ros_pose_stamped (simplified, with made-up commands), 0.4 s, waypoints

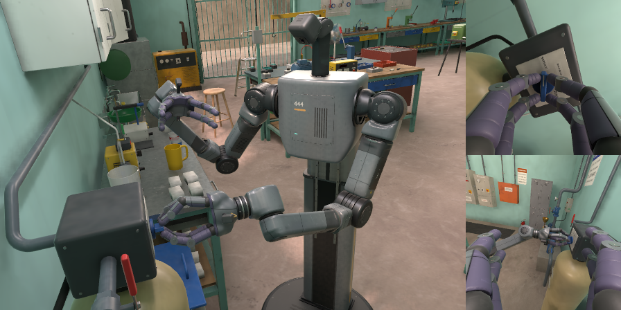R 450 -284 1429, 56 82 -13, 83 -54 16, 151, tips 22 -87 176, 22 87 176, -22 87 176, -22 -87 176. L 760 -123 1271, 78 -63 0, -24 -29 93, 10, tips 22 15 176, 22 -14 176, -22 -15 176, -22 14 176. Camera 1226 429 1749, -75 -53 -40, -55 83 -8
right_pose: {position: {x: 0.4505, y: -0.2839, z: 1.4290}, orientation: {x: -0.635, y: -0.404, z: -0.606, w: 0.257}}
right_gripper: {position: 0.1513}
right_thumb: {thumb_x: 0.0221, thumb_y: -0.0874, thumb_z: 0.1760}
right_index: {index_x: 0.0221, index_y: 0.0872, index_z: 0.1761}
right_middle: {middle_x: -0.0221, middle_y: 0.0872, middle_z: 0.1761}
right_ring: {ring_x: -0.0221, ring_y: -0.0872, ring_z: 0.1761}
left_pose: {position: {x: 0.7595, y: -0.1226, z: 1.2707}, orientation: {x: 0.685, y: 0.175, z: 0.421, w: 0.568}}
left_gripper: {position: 0.0100}
left_thumb: {thumb_x: 0.0221, thumb_y: 0.0147, thumb_z: 0.1763}
left_index: {index_x: 0.0221, index_y: -0.0145, index_z: 0.1764}
left_middle: {middle_x: -0.0221, middle_y: -0.0147, middle_z: 0.1765}
left_ring: {ring_x: -0.0221, ring_y: 0.0140, ring_z: 0.1764}

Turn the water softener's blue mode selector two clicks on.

right_pose: {position: {x: 0.4507, y: -0.2841, z: 1.4288}, orientation: {x: -0.635, y: -0.404, z: -0.606, w: 0.257}}
left_pose: {position: {x: 0.7597, y: -0.1230, z: 1.2708}, orientation: {x: 0.687, y: 0.172, z: 0.423, w: 0.566}}
left_gripper: {position: 0.0000}
left_thumb: {thumb_x: 0.0221, thumb_y: -0.0100, thumb_z: 0.1641}
left_index: {index_x: 0.0221, index_y: 0.0184, index_z: 0.1580}
left_middle: {middle_x: -0.0221, middle_y: 0.0189, middle_z: 0.1581}
left_ring: {ring_x: -0.0221, ring_y: -0.0191, ring_z: 0.1582}
